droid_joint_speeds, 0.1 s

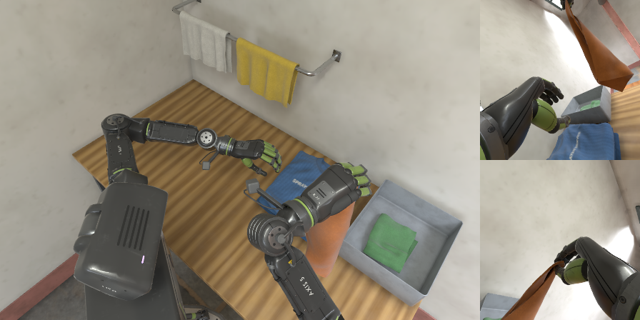R joints 89 13 -42 117 17 -96 47, 500 -13 1378, 80 18 -57, 56 12 82, 0, tips 16 44 122, 21 60 125, 4 59 125, -12 54 121, -27 55 109. L joints 128 95 -132 124 143 -9 -58, 461 265 1104, 56 -45 -69, -55 42 -72, 39, tips 15 -20 124, 21 -74 125, 4 -74 125, -12 -74 122, -28 -76 109. Torso joints 435. Base. Camera 147 -311 1924, 22 61 -76, 94 -35 0

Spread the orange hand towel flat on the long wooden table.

[0.00, 0.00, 0.00, 0.00, 0.00, 0.00, 0.00, 1.00, 0.000, 0.000, 0.000, 0.000, 0.000, 0.000, 0.000, 0.000, 0.000, 0.000, 0.000, 0.000, 0.000, 0.000, 0.000, 0.00, 0.00, 0.00, 0.00, 0.00, 0.00, 0.00, 0.59, 0.000, 0.000, 0.000, 0.000, 0.000, 0.000, 0.000, 0.000, 0.000, 0.000, 0.000, 0.000, 0.000, 0.000, 0.000, 0.000, 0.000, 0.000, 0.00]
